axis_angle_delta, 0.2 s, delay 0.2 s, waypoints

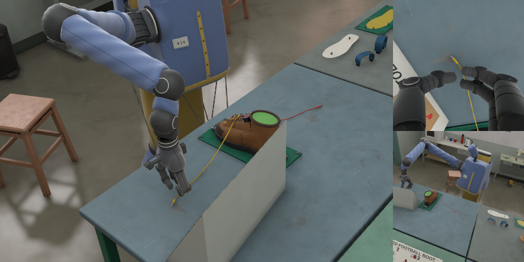R 846 -444 843, -3 4 -100, -100 -4 3, 7, tips 0 -16 158, 15 14 160, -15 14 160. Base. Camera 1942 -880 1911, -73 35 -59, 49 87 -9

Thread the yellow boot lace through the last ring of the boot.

position: -0.1 0.2 -0.3; rotation: 0.00 -0.06 1.00 7.1; gripper: 0.7; thumb: 0.0 0.0 0.0; index: 0.0 0.0 0.0; middle: 0.0 -0.1 0.0
base: 0.0 0.0 0.0
